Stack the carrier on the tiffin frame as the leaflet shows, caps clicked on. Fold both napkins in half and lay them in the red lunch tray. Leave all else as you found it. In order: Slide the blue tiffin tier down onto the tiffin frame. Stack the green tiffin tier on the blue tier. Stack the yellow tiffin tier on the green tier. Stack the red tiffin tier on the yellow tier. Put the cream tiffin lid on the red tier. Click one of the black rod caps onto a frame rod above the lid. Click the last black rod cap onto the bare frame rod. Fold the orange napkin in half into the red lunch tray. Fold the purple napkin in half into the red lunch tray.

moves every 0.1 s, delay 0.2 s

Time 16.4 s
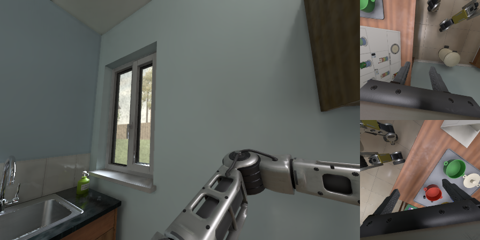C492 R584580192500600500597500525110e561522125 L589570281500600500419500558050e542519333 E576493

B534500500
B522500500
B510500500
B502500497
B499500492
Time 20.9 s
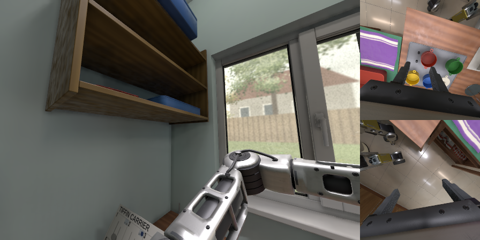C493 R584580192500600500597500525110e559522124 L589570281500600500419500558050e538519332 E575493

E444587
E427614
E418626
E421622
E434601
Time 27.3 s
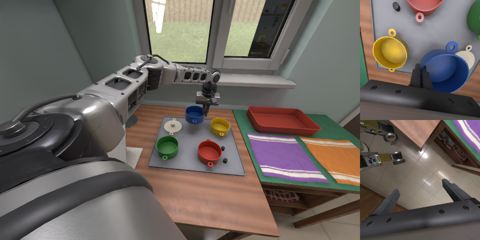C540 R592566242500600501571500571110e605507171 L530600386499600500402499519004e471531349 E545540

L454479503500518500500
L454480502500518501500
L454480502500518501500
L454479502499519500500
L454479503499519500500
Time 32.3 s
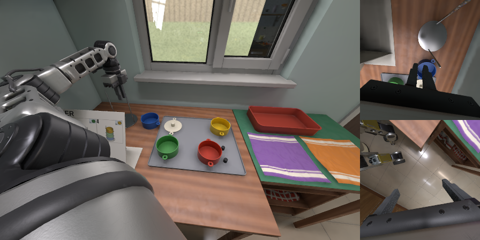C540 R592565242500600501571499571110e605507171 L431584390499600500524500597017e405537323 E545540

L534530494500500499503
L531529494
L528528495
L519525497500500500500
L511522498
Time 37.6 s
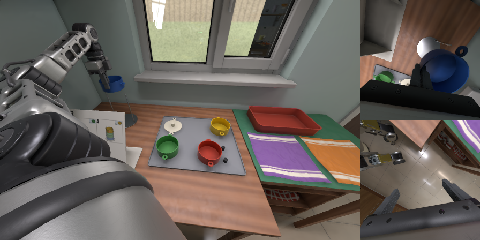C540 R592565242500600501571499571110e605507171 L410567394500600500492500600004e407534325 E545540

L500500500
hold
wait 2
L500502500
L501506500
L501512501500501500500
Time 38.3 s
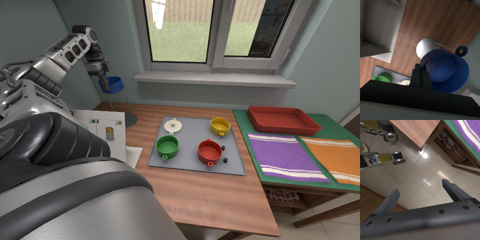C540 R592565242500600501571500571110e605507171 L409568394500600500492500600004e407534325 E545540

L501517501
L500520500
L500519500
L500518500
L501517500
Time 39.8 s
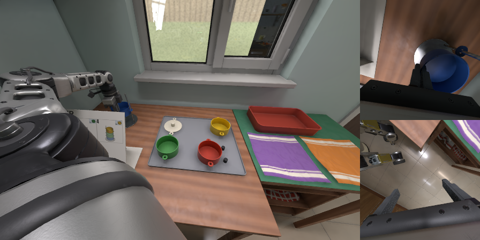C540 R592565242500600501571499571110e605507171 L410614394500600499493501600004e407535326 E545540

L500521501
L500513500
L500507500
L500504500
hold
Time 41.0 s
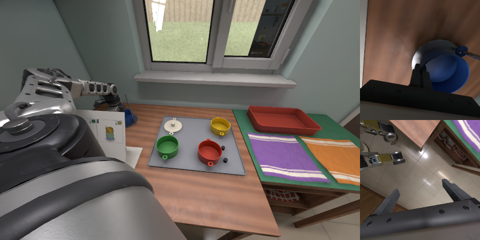C540 R592565242500600501571500571110e605507171 L410623395500600500493500600004e411536330 E545540

L500500500
L500494500
L499486500
L497473499
L495461498
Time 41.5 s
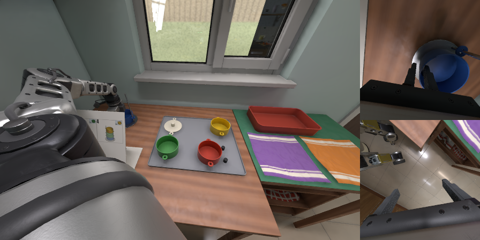C540 R592565242500600501571500571110e605507171 L410621394500600500493500600020e410536329 E545540

L493454496
L493452495500499500500
L502460494499496500500
L516471492499492500500
L532483490500487500500
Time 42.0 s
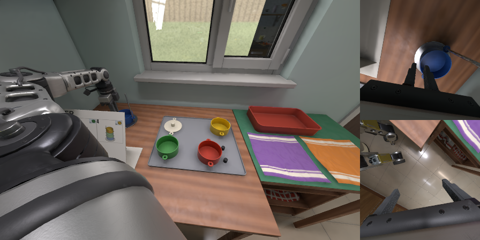C540 R592565242500600501571499571110e605507171 L408597392500600500491500600020e403535321 E545540

L544493488500483500500
L550498487499482500500
L551499488499481500500
L551500490500481500500
L551502491500481499500
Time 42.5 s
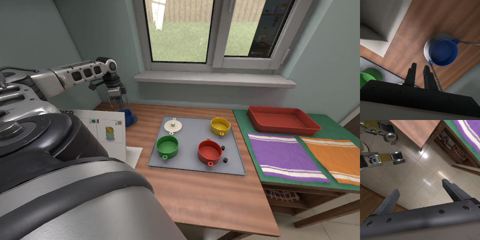C540 R592565242500600501571500571110e605507171 L428593387500600500465500594020e402534320 E545540

L552504493500481499500
L552505494499481500500
L552505494499481500500
L551505494500481499500
L548504489500481499500
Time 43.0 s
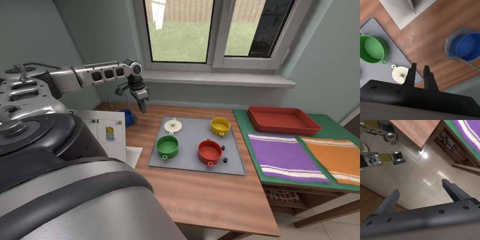C540 R592565242500600501571499571110e605507171 L456594382499600500434500575020e411533329 E545540

L544504481500481500500
L538504472500481500500
Re500500500 L532505464500481499500e507497505
L529505458500481499500
L528504457500481500500
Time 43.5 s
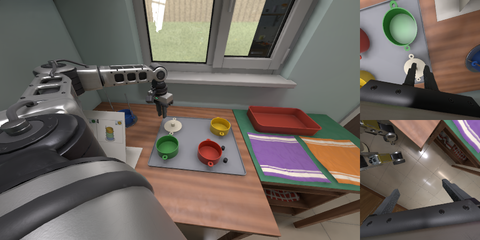C540 R592565242500600501571500571110e605507171 L480597372500600500412500548020e419533336 E545540

L527505458499482500500
L525506461499483500500
L519511470499487500500
L513515481500491499500
L506514491500495499500
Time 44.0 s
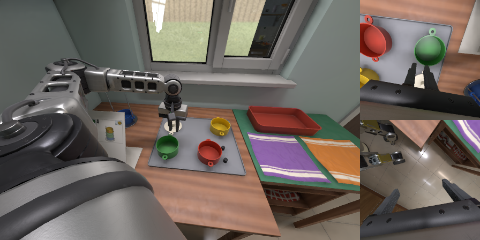C540 R592565242500600501571500571110e605507171 L495600349500600500401500517020e425533340 E545540

L502511497
L500506500
hold
hold
L500504501
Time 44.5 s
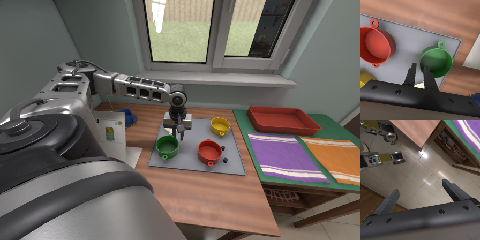C540 R592565242500600501571500571110e605507171 L497606346500600500401500511020e427535341 E545540

L500509501
L499516501500499501500
L499520501
L500522501
L500521501
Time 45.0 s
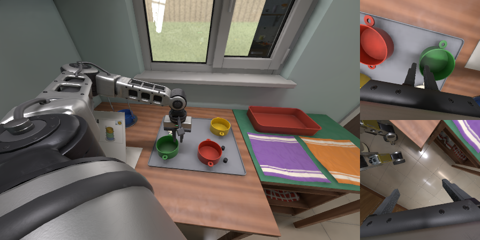C540 R592565242500600501571499571110e605507171 L497612346500600499401500510020e428536341 E545540

L500520500e506502503
L500518500
L500513500
L500508500
L500504500501500500500
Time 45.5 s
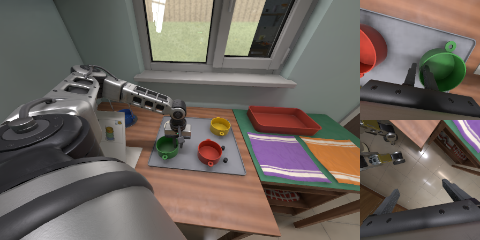C540 R592565242500600501571500571110e605507171 L497622346500600499401500510020e431538343 E545540

hold
hold
L500499500500500500480
hold
hold
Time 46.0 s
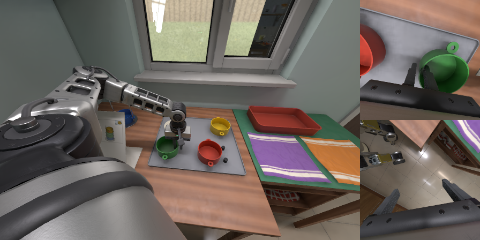C540 R592565242500600501571499571110e605507171 L497623346500600500401499510004e432538343 E545540

hold
L500500500
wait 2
L500493500
L500484500
L500471500
L499460501
L495457502500503500500
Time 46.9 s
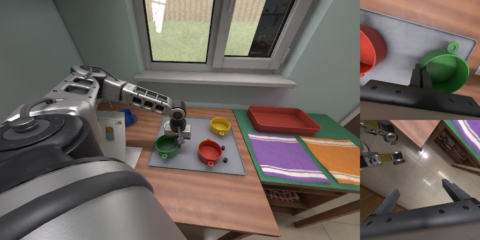C540 R592565242500600501571500571110e605507171 L497618346500600500400500510004e429536342 E545540

L490460505500506500500
L482467509500511500500
L475474513500515501500
L471477515500517501500
L469478516500518500500
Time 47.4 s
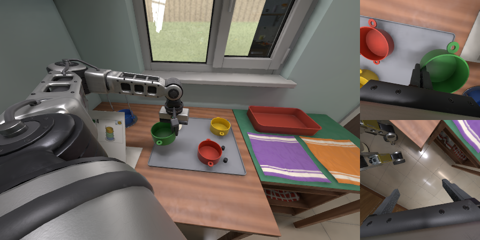C540 R592565242500600501571500571110e605507171 L491597350501600500403500522004e419533336 E545540

L469478517500518500500
L469478517500518501500
L469478516500519501500
L469478516500519501500
L469478516500519501500
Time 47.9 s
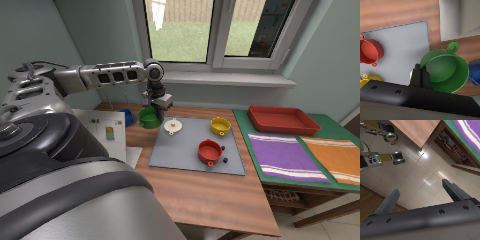C540 R592565242500600501571500571110e605507171 L474585358500600500416500554004e408533326 E545540

L469479516500519500500
L469478516501519500500
Re500499500 L469478516501519501500e495505494
L469478516501518501500
L469479517500518500500
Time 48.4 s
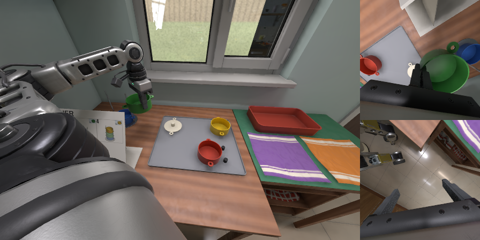C540 R592565242500600501571500571110e605507171 L457573367501600500440500580004e403535321 E545540

L468482517500519501500
L468486517501519501500
L466492518501519501500
L464497519501519501500
L464500519500519500500
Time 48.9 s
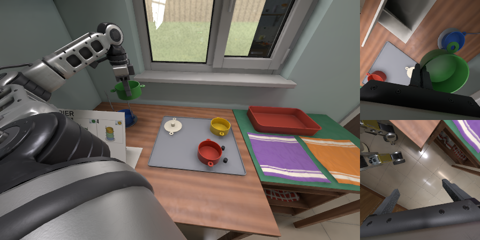C540 R592565242500600501571500571110e605507171 L439564377501600500471500596004e402535320 E545540

L464500519501519500500
L464501519501519501500
L464501519501518501500
L466502518501517500500
L469503517501515500500
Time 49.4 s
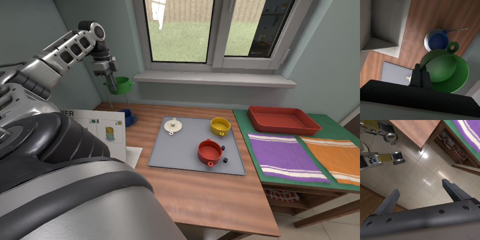C540 R592565242500600501571499571110e605507171 L417565388501600499510500600004e404534322 E545540

L476505514501511501500
L483507510501507501500
L491506506
L495505503
hold
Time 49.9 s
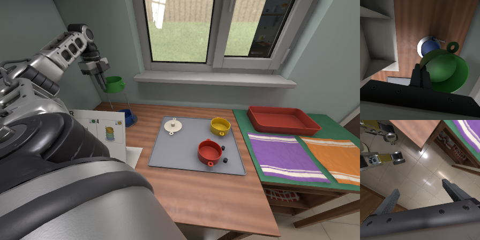C540 R592565242500600501571500571110e605507171 L406567394501600500527500596004e407533325 E545540

hold
hold
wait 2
L500502501501500500500
L501505501
L501511500
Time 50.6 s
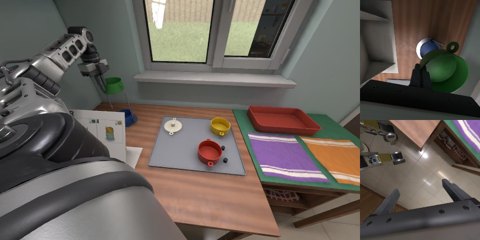C540 R592565242500600501571500571110e605507171 L405569395501600500527500596004e406533325 E545540

L501515500501501500500
L500518500
L500518501e499504497
L500516500e500504499
L501515500e500503497
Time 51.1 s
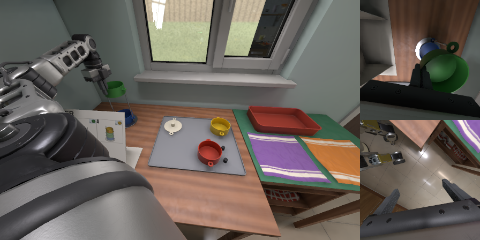C540 R592565242500600501571500571110e605507171 L405577395500600501528499596004e405533323 E545540

L500518500
L500524500
L500530500
L500533500
L500534501
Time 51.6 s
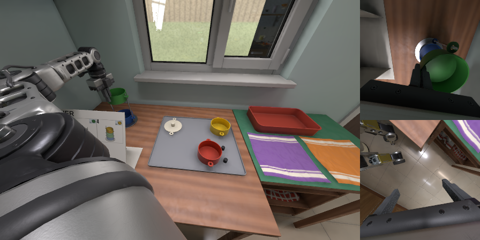C540 R592565242500600501571499571110e605507171 L405588395500600501528499596004e404535322 E545540

L500534501
L500531500
L500526500
L501518500
L500511500
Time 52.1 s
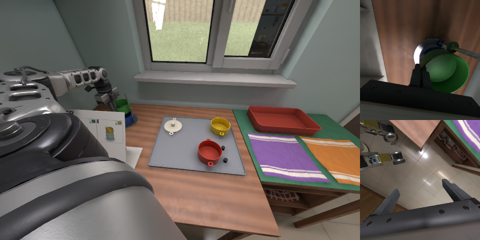C540 R592565242500600501571500571110e605507171 L405607395500600501528499596004e406535325 E545540

L500506500
L500503500
L500501500
hold
hold
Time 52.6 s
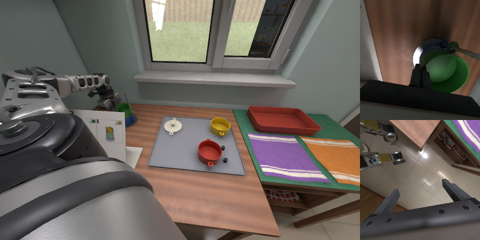C540 R592565242500600501571499571110e605507171 L405611395501600501528499596004e407535326 E545540

L500500500
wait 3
L500500500500500500516
hold
hold
L500501501
L500498500
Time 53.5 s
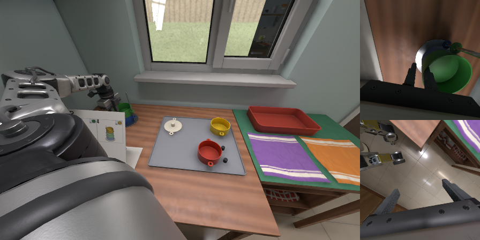C540 R592565242500600501571499571110e605507171 L405611395501600501528498596020e407535325 E545540

L500491500
L500480498
L501467496
L507462492500502500500
L519468489500506500500
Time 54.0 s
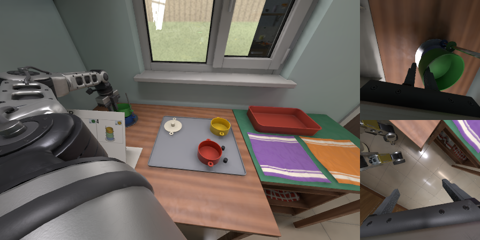C540 R592565242500600501571500571110e605507171 L406603394501600501528499596020e405535323 E545540

L531479488500510500500
L543490488499513500500
L550497487499514500500
L553499488500515500500
L553499490500516500500
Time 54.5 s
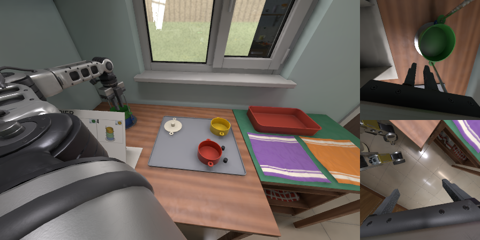C540 R592565242500600501571500571110e605507171 L424593388500600501546499589020e401534319 E545540

L553501494499516500500
L554503497499515500500
L554504499500515499500
L554504501500515499500
L554503501500515500500
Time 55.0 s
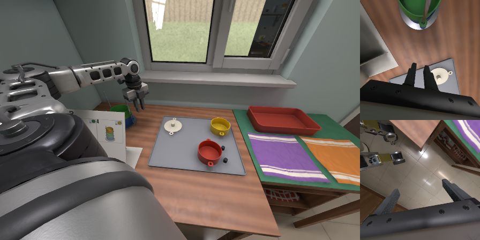C540 R592565242500600501571500571110e605507171 L453594385500600501570499572020e409533328 E545540

L554503501500515500500
Re500500500 L553504501500515500500e533497523
L553504501500515500500e536496522
L554503501500516500500e539497520
L554504500500516500500
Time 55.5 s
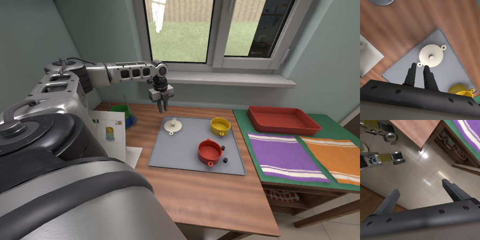C540 R592565242500600501571499571110e605507171 L483596385500600500587500549020e427532341 E545540

L554504501500515499500
L553504501500515499500
L553504501500515500500
L554503501500515500500
L554503500500515500500
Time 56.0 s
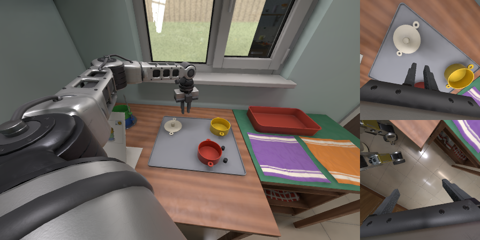C540 R592565242500600501571499571110e605507171 L516598386500600500598500518020e452533348 E545540

L552504500500515500500e553502498
L550505501501514500500e554503494
L544508501501512500500e550507490
L530513500500509500500e537509490
L517514501500505499500
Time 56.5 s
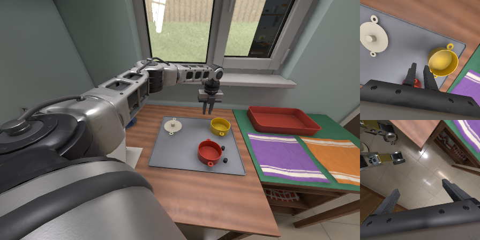C540 R592565242500600501571500571110e605507171 L540601386499600500600501494020e481536346 E545540

L507512501
L502509500
hold
hold
hold
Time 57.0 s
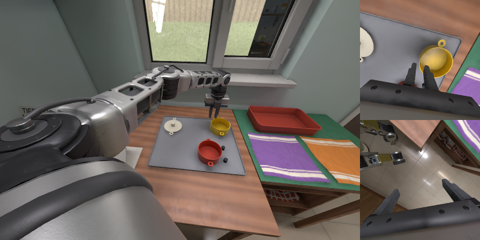C540 R592565242500600501571499571110e605507171 L545606386500600499599500490020e487539344 E545540

L500504501
L500509501
L500515500
L499519501501500500500
L500521501
L500521500
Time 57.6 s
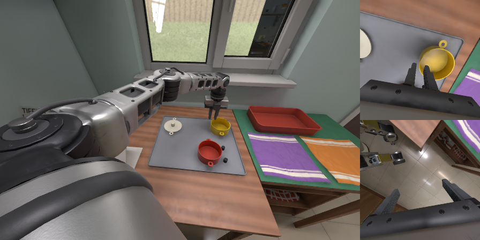C540 R592565242500600501571499571110e605507171 L545611386500600500600500490020e488542343 E545540

L500519500
L499517500
L500513500
L501508500
L500504500
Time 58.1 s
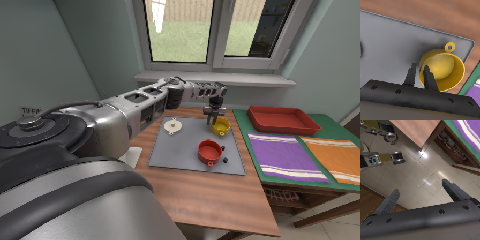C540 R592565242500600501571499571110e605507171 L545621386500600500599500490020e491548341 E545540

hold
L500500500
L500499500500500500480
hold
L500500500
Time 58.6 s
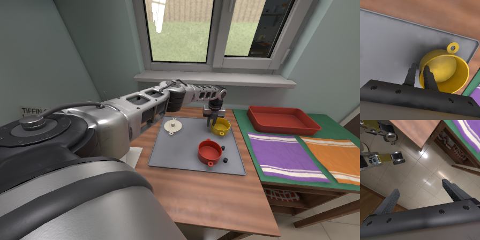C540 R592565242500600501571499571110e605507171 L545623386500600500599500490020e491548341 E545540

hold
hold
hold
L500493500
L500484500
L500470501
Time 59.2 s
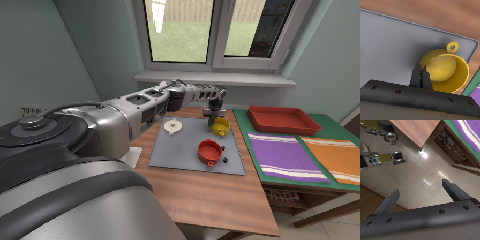C540 R592565242500600501571500571110e605507171 L545622386500600500599500490004e491548341 E545540

L499459500e488476509
L493457500500498500500e483474510
L484461501500495500500e474478510
Re500500500 L471468502499491499500e462482511
L460474503499488499500e453485510
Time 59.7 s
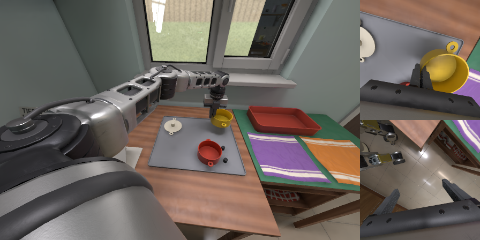C540 R592565242500600501571500571110e605507171 L541603386499600501600501493004e482537346 E545540

L453479503500486500500e450487506
L451480503500485500500
L451481502499485500500
L451480502499485500500
L451480503500485500500
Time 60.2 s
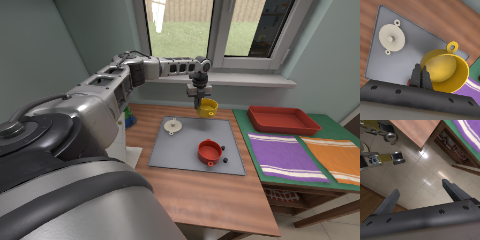C540 R592565242500600501571500571110e605507171 L516590388500600500598500519004e456530349 E545540

L451480503500486500500
L451481503500486500500
L451480503500485500500
L451480503500485500500
L451480503500485500500
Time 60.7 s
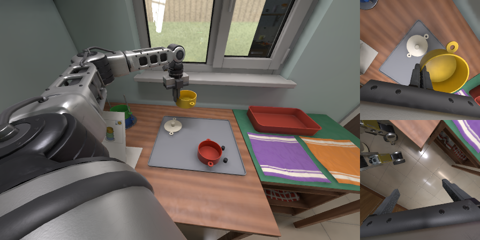C540 R592565242500600501571500571110e605507171 L489580389500600500589500546004e433529344 E545540

L451481503500485500500
L451480503500486500500
L450480503500486500500
L451481503500485500500
L451484503500485500500
